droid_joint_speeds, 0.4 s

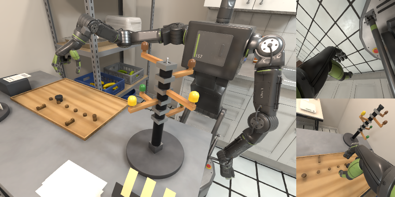R joints 67 59 -48 84 52 -79 47, 589 -439 1062, 7 10 -99, 87 -49 1, 50, tips 15 15 124, 24 79 125, 7 79 125, -10 40 66, -22 39 60. L joints 22 21 -119 43 68 -42 68, 43 283 462, -87 5 -49, -47 -40 79, 50, tips 15 -14 125, 21 -79 126, 4 -80 125, -12 -80 122, -28 -82 109. Torso joints 457. Base. Camera 885 217 1327, -70 -50 -51, -62 78 7

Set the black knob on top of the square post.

[-0.16, -0.05, -0.04, -0.62, -0.15, 0.40, -0.26, 0.48, 0.000, 0.000, 0.000, 0.000, 0.000, 0.000, 0.000, 0.000, 0.000, 0.000, 0.000, 0.000, 0.000, 0.000, 0.000, 0.00, 0.00, 0.00, 0.00, 0.00, 0.00, 0.00, 0.48, 0.000, 0.000, 0.000, 0.000, 0.000, 0.000, 0.000, 0.000, 0.000, 0.000, 0.000, 0.000, 0.000, 0.000, 0.000, 0.000, 0.000, 0.000, 0.000]
